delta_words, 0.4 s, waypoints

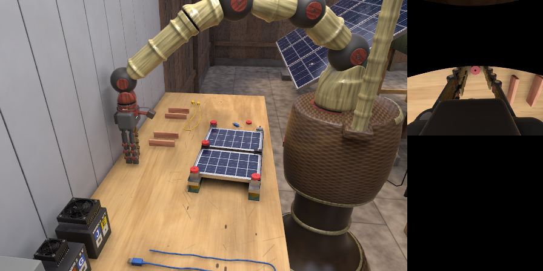R -254 561 899, 0 100 0, 10 0 100, 43. Base. Camera 584, 0 47 88, 100 1 0

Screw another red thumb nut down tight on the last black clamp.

R right 1 tipaway 0 close 29 B500500500
